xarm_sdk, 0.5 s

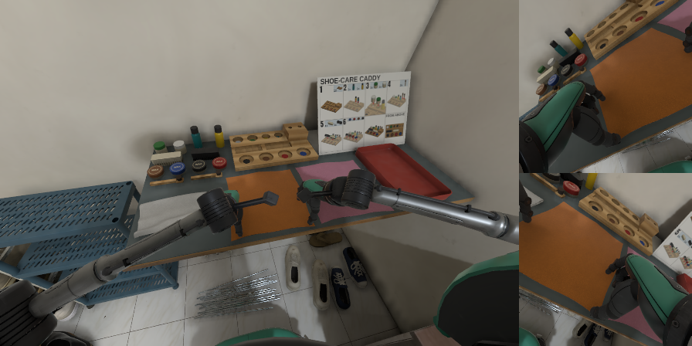R 406 -227 35, -1 11 -99, 100 1 -1, 50, tips 15 2 125, 15 91 126, 6 44 74, -10 40 66, -22 39 59. L 412 -25 36, -1 -11 -99, -100 1 1, 50, tips 15 -2 125, 15 -91 126, 6 -43 74, -10 -40 66, -21 -39 59. Base. Head -12 42. Camera 98 -17 515, 70 -16 -70, -21 -98 1
right.set_servo_cartesian([406.0, -226.6, 35.3, -179.6, -6.3, 90.3])
right.set_gripper_position(443)
right.move_thumb(15.1, 2.1, 124.5)
right.move_index(14.9, 90.8, 125.9)
right.move_middle(6.5, 43.5, 74.3)
right.move_ring(-9.8, 40.4, 65.6)
right.move_little(-21.5, 39.4, 59.4)
left.set_servo_cartesian([411.5, -24.8, 36.3, 179.5, -6.1, -90.2])
left.set_gripper_position(443)
left.move_thumb(14.8, -2.1, 124.8)
left.move_index(15.2, -90.9, 125.7)
left.move_middle(6.5, -43.4, 74.2)
left.move_ring(-9.8, -40.1, 66.1)
left.move_little(-21.3, -38.9, 59.4)
base.move(0.0, 0.0, 0.0)
head.move(-12.1, 41.9)

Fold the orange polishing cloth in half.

right.set_servo_cartesian([409.4, -228.7, 24.4, -179.6, -6.2, 90.2])
right.move_thumb(15.0, 1.9, 124.5)
right.move_index(14.9, 91.0, 125.9)
right.move_middle(6.5, 43.5, 74.4)
right.move_ring(-9.8, 40.4, 65.8)
right.move_little(-20.9, 39.3, 59.0)
left.set_servo_cartesian([414.1, -24.0, 25.2, 179.5, -6.1, -90.2])
left.set_gripper_position(442)
left.move_thumb(14.6, -2.2, 124.8)
left.move_index(15.2, -91.1, 125.7)
left.move_middle(5.7, -43.3, 74.0)
left.move_ring(-9.8, -40.1, 66.2)
left.move_little(-20.8, -39.8, 58.6)
base.move(0.0, -0.1, 0.0)
head.move(-12.2, 41.9)
